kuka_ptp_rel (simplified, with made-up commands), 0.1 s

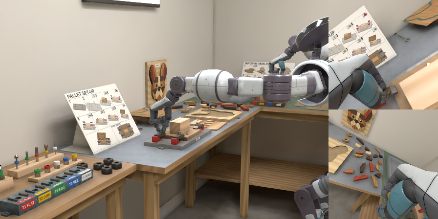R joints -28 98 90 135 81 -84 53, 569 -333 224, -1 0 -100, 100 -1 -1, 14, tips 22 34 153, 23 82 155, 8 55 93. L joints 103 102 -70 94 88 -51 10, 596 788 75, 1 1 -100, -97 -25 -1, 0, tips 22 -44 153, 24 -73 154, 8 -54 93. Torso joints 286. Base. Camera -806 2355 555, 65 -74 -18, -75 -66 -1

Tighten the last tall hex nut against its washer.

R: GRIP(14.0)
L: PTP_REL {A1 0.27, A2 -0.15, A3 -0.25, A4 -1.07, A5 3.52, A6 0.10, A7 -5.92}
L: GRIP(0.5)
L: SET_thumb({thumb_x 1.1, thumb_y -8.3, thumb_z -4.8})
L: SET_index({index_x 2.0, index_y 8.1, index_z -5.4})
L: SET_middle({middle_x 0.0, middle_y 0.0, middle_z -1.1})
